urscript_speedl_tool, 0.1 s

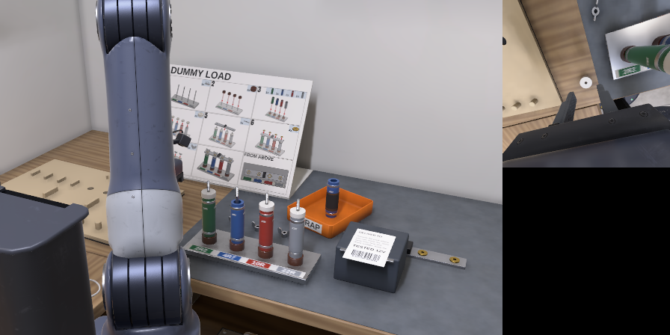R -190 574 1058, 1 100 0, 92 -1 -40, 42. Camera 652, 0 41 91, 100 -1 0

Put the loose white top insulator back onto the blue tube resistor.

speedl(in_tool([0.001, -0.001, 0.070, 0.00, 0.00, 0.00]), a=5)
rq_move(158)
